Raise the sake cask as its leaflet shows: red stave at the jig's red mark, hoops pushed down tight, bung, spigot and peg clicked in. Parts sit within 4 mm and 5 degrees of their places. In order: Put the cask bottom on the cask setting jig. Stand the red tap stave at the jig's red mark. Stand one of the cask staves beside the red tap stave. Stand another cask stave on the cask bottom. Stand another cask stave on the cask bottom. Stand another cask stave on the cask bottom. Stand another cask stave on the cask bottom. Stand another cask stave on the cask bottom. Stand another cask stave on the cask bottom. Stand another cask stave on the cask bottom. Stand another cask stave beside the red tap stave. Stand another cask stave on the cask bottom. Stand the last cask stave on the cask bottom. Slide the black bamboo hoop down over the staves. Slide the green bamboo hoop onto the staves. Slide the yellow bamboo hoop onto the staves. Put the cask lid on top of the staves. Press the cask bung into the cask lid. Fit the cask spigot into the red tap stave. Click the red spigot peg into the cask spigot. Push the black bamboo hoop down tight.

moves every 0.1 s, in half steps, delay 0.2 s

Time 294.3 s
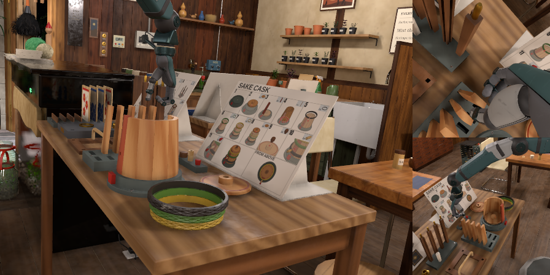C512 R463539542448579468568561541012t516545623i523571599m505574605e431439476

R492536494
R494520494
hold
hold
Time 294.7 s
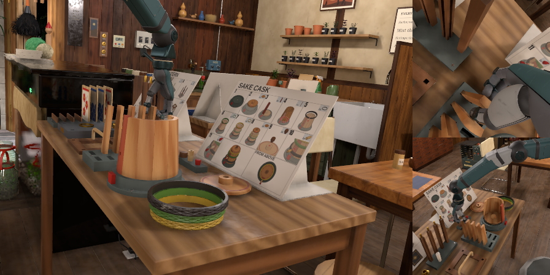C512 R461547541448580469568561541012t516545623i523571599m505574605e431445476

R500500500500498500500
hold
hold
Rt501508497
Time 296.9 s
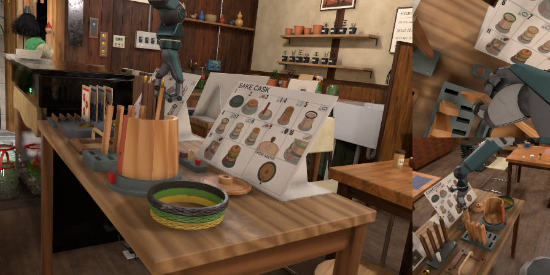C512 R468531534440580495580560507005t519553619i523572599m505574605e435421471

R512500469500568500500
R512498469500568500500
R512500469499568501500
R512500469499568501500
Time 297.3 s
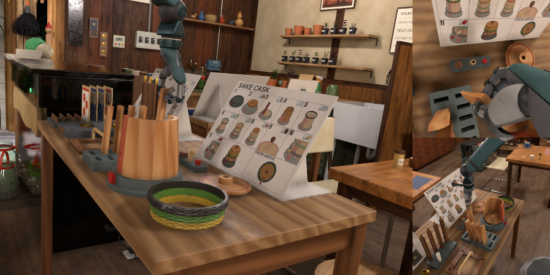C512 R471531528446580526573560467005t519553619i523572599m505574605e436414467

R510500468500568500500
R512500469500568500500
R510500468500568500500
R512500469500568500500
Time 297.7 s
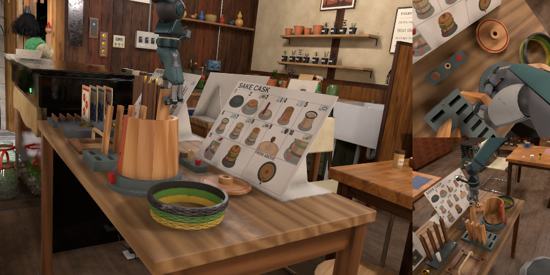C512 R475531522465580549546560435005t519553619i523572599m505574605e437409464

R512500469500568500500
R510500470499568501500
R510500470500568500500
R510502468500566500500
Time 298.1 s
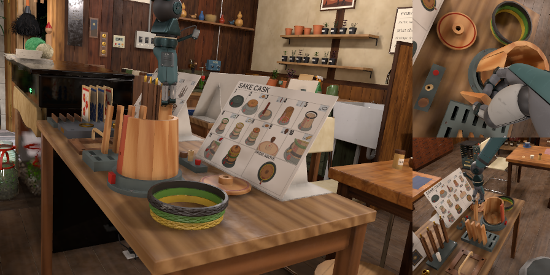C512 R478531515494580560508560421005t519553619i523572599m505574605e437405462

R508508459499556501500
R504516455499542501500
R502520459500524500500
R499518467500510500500
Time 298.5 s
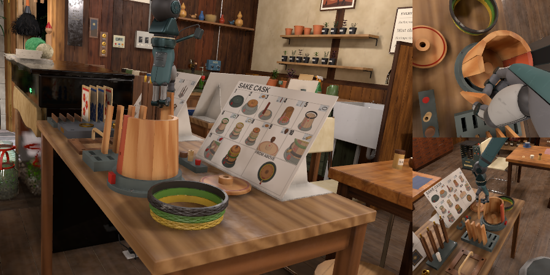C512 R481532508522580556470560426005t519553619i523572599m505574605e438403460

R497510480
hold
R500500500
hold
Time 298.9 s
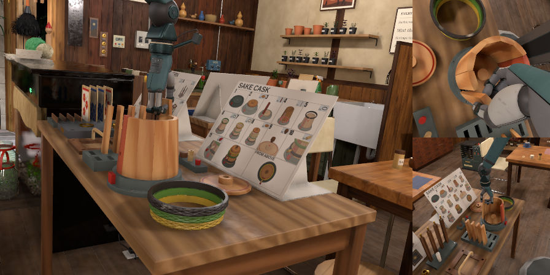C512 R482535501529580553462560430005t519553619i523572599m505574605e439403458

R500502497
R502504490500496500500
R503508486500494500500
R503512492500494500500
R501518499
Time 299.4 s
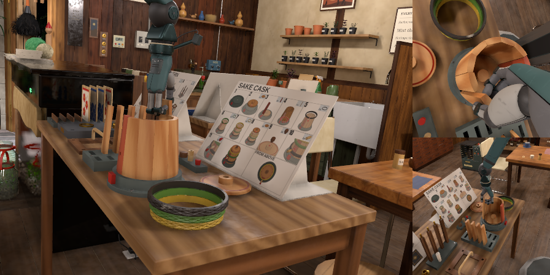C512 R482536500528580553463560429005t519553619i523572599m505574605e440404458

R501522501
R501526501
R503530503
R503532503
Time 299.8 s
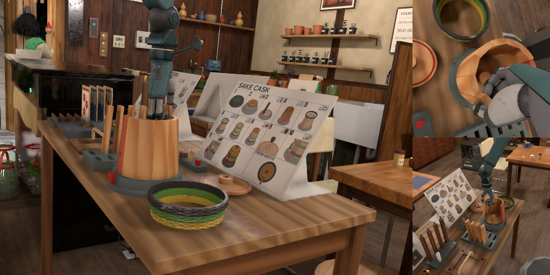C512 R482539499526580554464560428005t519553619i523572599m505574605e441406459

R500520503
hold
R500500500
hold
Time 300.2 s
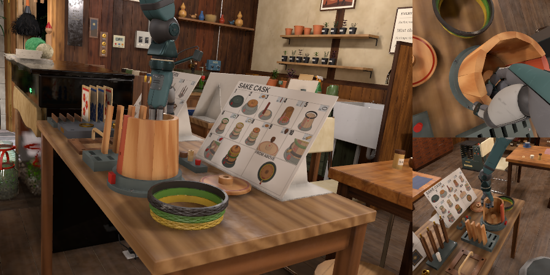C512 R482545500526580554464560428005t519553619i523572599m505574604e442411460

Rt498493503i500499500m500499500
Ri500499500m500499500
Rt498493503i500501500m500501500
Rt498494502i500501500m500501500
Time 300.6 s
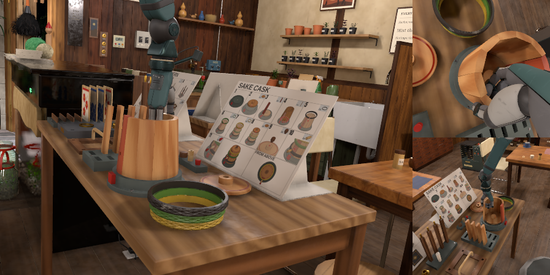C512 R482545500526580554464560428007t518551620i523571599m505574605e442411460

Rt499497501
Rt499499500
Rt500501500
hold
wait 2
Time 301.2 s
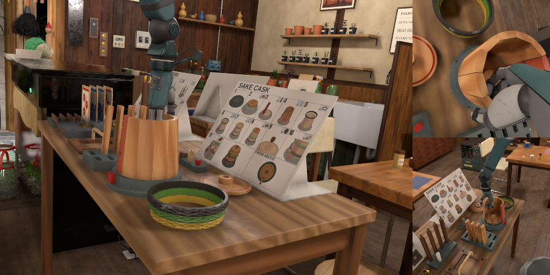C512 R482545500527580554464560428013t516545622i523572599m505575605e442411460

R500480500
R499458499500498500500
R496434501500492500500
R491424508500480500500
R485450525500458500500
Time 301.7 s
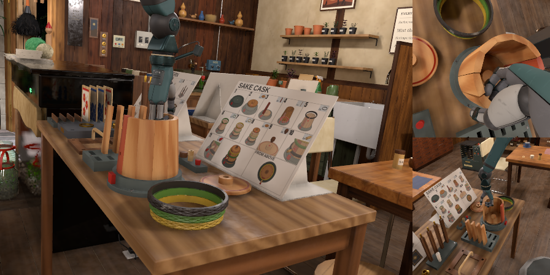C512 R482541500526580554465560428013t516546622i523572599m505575605e441408459

R478484538500440500500
R475500546500430500500
R474500545500428500500
R474500542500430500500
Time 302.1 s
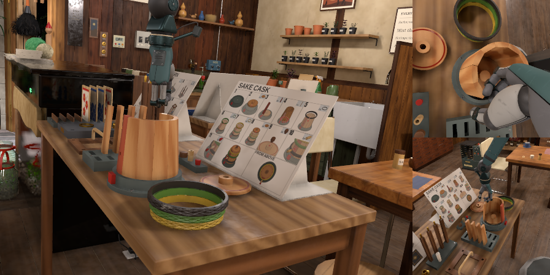C512 R478530505510580559487560421013t516546622i523572599m505575605e437400458

R475500541500430500500
R475500541500428500500
R475500541500428500500
R477500539500430500500
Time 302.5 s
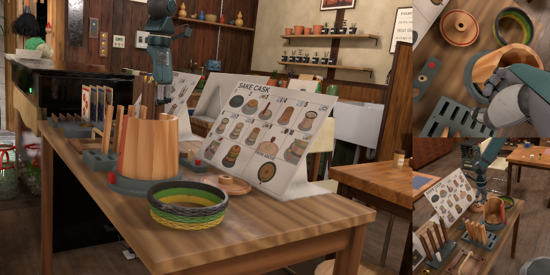C512 R472530514478580556529560426013t516546622i523572599m505575605e435403462

R475500538501430499500
R477500536501430499500
R478500538500430500500
R478500538500430500500
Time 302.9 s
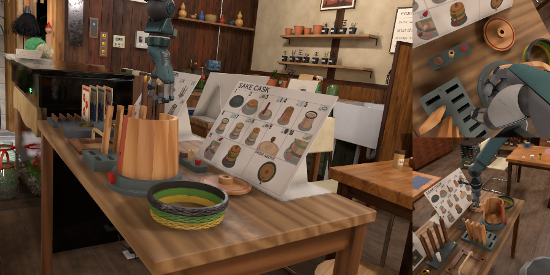C512 R465530522452580536563560451013t516546622i523572599m505575605e433407466

R478500538500430500500
R480500536500428500500
R481500535500430500500
R481500535501430499500
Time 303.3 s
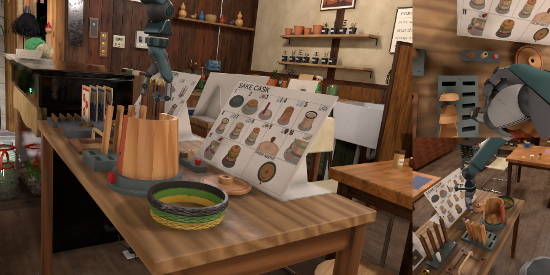C512 R460530530440580507579560490013t516546622i523572599m505575605e431413470

R483506534501434499500
R487528524500452500500
R494552514500472500500
R497560506500488500500
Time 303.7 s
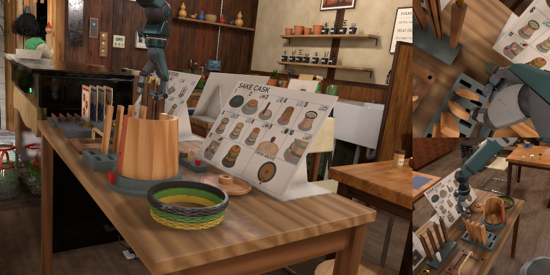C512 R456531536445580476573560532013t516546622i523572599m505575605e429420474

R497554500
R492542494501500499500
R486532491
R490516493
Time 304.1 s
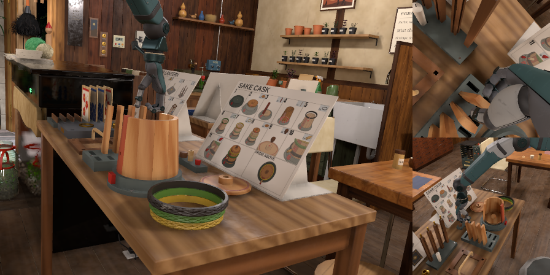C512 R455543538448579468568561541013t516546622i523572599m505575605e429432477

R497506497500500500500
hold
hold
Rt502507497
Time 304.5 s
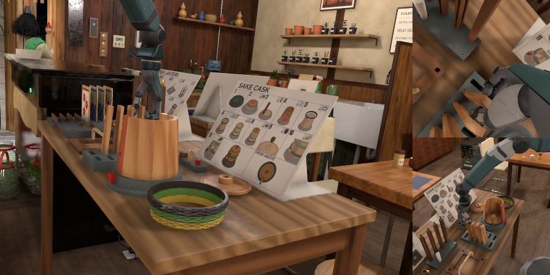C512 R453547537449580469568560541013t516546622i523572599m505575605e428433477

hold
Rt501507497
Rt501507496
Rt501507496
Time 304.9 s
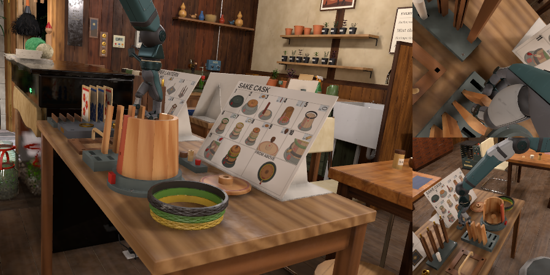C512 R453547537448580469568560541007t518551620i523572599m505575605e428433477

Rt501507496
Rt501507496m500499500
hold
Ri500499500
hold
Rt502507496
hold
R499496499
R499482499
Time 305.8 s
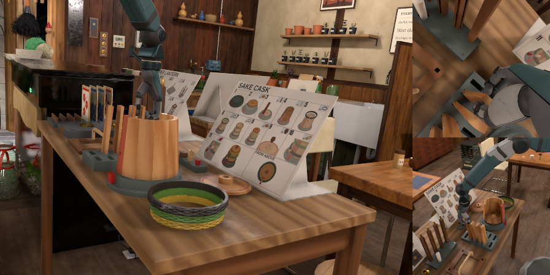C512 R453547537449580469568560541005t519554618i523573599m505575604e428433477

R501462499
R509442492500512500500
R517434480500526500500
R529446467500544500500
